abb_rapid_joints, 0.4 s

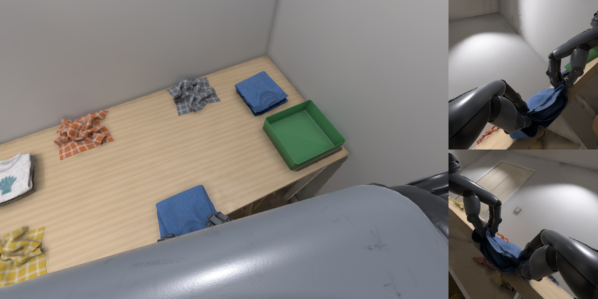R joints 3 42 -95 86 -111 -66 139, 208 -3 21, 62 44 -65, 52 39 76, 3, tips 16 38 125, 24 56 126, 6 59 126, -13 48 121. L joints -14 50 -81 87 -114 -77 145, 189 120 25, 73 -23 -64, -62 19 -76, 2, tips 17 -36 125, 24 -55 125, 6 -54 126, -13 -48 121. Torso joints 766. Base. Camera 111 -17 721, 44 -12 -89, -26 -96 0
T_ROB_R: MoveAbsJ [3.4,42.4,-94.6,86.3,-111.2,-65.8,138.9], vmax, fine, tool0;
T_ROB_R: g_MoveTo 3.5;
T_ROB_R: Set_thumb [16.4,37.7,125.0];
T_ROB_R: Set_index [24.3,56.1,126.1];
T_ROB_R: Set_middle [5.6,59.1,125.9];
T_ROB_R: Set_ring [-12.7,48.2,121.4];
T_ROB_L: MoveAbsJ [-14.5,50.3,-80.9,87.2,-114.4,-77.0,145.3], vmax, fine, tool0;
T_ROB_L: g_MoveTo 1.8;
T_ROB_L: Set_thumb [16.8,-35.7,124.7];
T_ROB_L: Set_index [24.1,-54.5,125.4];
T_ROB_L: Set_middle [5.6,-53.7,126.4];
T_ROB_L: Set_ring [-12.6,-47.5,120.9];
Set_torso [765.9];
Set_base [0.0,0.0,0.0];

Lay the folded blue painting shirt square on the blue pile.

T_ROB_R: MoveAbsJ [3.4,44.1,-94.5,89.8,-110.5,-65.1,137.1], vmax, fine, tool0;
T_ROB_R: g_MoveTo 0.0;
T_ROB_R: Set_thumb [20.4,70.8,110.3];
T_ROB_R: Set_index [22.2,35.2,117.0];
T_ROB_R: Set_middle [5.6,47.2,120.1];
T_ROB_R: Set_ring [-12.2,48.0,121.2];
T_ROB_L: MoveAbsJ [-14.8,52.4,-80.8,90.7,-114.0,-76.5,143.9], vmax, fine, tool0;
T_ROB_L: g_MoveTo 0.0;
T_ROB_L: Set_thumb [20.7,-67.7,110.8];
T_ROB_L: Set_index [22.9,-36.7,117.3];
T_ROB_L: Set_middle [5.6,-42.3,120.8];
T_ROB_L: Set_ring [-13.1,-48.0,120.8];
